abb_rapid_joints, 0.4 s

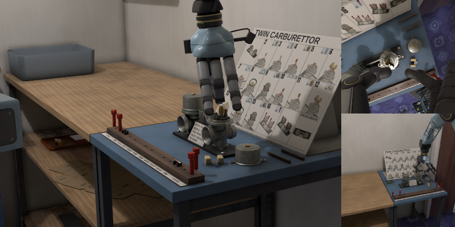R joints -31 40 -36 106 29 39 107, 722 19 935, 7 -7 -99, -61 -80 1, 30, tips 0 -28 158, 30 122 159, 0 26 160, -30 118 163. Torso joints 510. Base. Camera -172 -953 1232, 59 77 -24, 79 -62 -3
MoveAbsJ [-30.8,39.8,-36.4,106.3,29.4,39.5,106.5], vmax, fine, tool0;
g_MoveTo 30.4;
Set_thumb [0.0,-27.6,158.2];
Set_index [30.3,122.1,159.3];
Set_middle [0.0,26.1,160.1];
Set_ring [-30.3,117.8,163.0];
Set_torso [510.2];
Set_base [0.0,0.0,0.0];

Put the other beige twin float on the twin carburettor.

MoveAbsJ [-20.4,34.0,-23.4,116.6,25.6,21.6,74.9], vmax, fine, tool0;
g_MoveTo 52.6;
Set_thumb [0.0,-39.3,162.3];
Set_index [30.3,124.2,157.4];
Set_middle [0.0,36.9,164.1];
Set_ring [-30.3,125.1,157.2];
Set_base [-0.1,0.0,0.0];
